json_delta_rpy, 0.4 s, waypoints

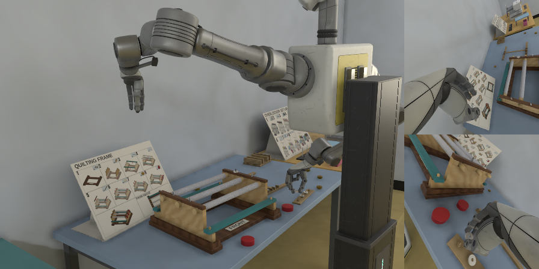R 333 -296 62, 0 0 -100, 87 49 0, 12, tips 16 34 134, 27 63 136, 7 63 135, -11 44 64. L 533 428 530, 0 0 -100, -76 64 0, 28, tips 15 -28 134, 25 -73 135, 7 -73 135, -11 -73 131. Base. Camera -598 1245 739, 69 -69 -22, -71 -70 -3

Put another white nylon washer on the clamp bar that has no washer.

{"right": {"position": {"x": 60.5, "y": 30.2, "z": 71.1}, "rotation": {"roll": -0.3, "pitch": 0.0, "yaw": 1.2}, "grip": 0.00, "thumb": {"thumb_x": 1.0, "thumb_y": 12.0, "thumb_z": -3.0}, "index": {"index_x": -1.8, "index_y": -7.4, "index_z": -2.3}, "middle": {"middle_x": -0.3, "middle_y": -5.5, "middle_z": -2.2}, "ring": {"ring_x": 0.0, "ring_y": 0.9, "ring_z": -3.0}}, "left": {"position": {"x": 1.0, "y": -0.1, "z": -0.4}, "thumb": {"thumb_x": -0.4, "thumb_y": 0.7, "thumb_z": 0.7}, "middle": {"middle_x": 0.0, "middle_y": 0.1, "middle_z": 0.0}, "ring": {"ring_x": 0.0, "ring_y": -0.4, "ring_z": -0.1}}, "base": {"forward": -0.1, "left": 0.1, "turn_left": 0.0}}
